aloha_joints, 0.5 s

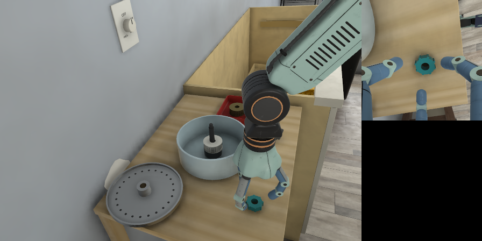R joints -20 0 129 -7 38 -116, 312 117 883, 4 1 -100, -78 62 -3, 66, tips 0 -41 146, 36 20 146, -36 20 146. Torso joints 166. Base. Camera 186 500 1373, 51 -65 -57, -83 -54 -13
[-0.355, -0.001, 2.257, -0.119, 0.664, -2.030, 0.46, 0.000, -0.041, 0.146, 0.036, 0.020, 0.146, -0.036, 0.020, 0.146, 0.166, 0.000, 0.000, 0.000]

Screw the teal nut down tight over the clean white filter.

[-0.353, 0.028, 2.232, -0.105, 0.700, -2.053, 0.47, 0.000, -0.041, 0.146, 0.036, 0.020, 0.146, -0.036, 0.020, 0.146, 0.166, 0.000, 0.000, 0.000]
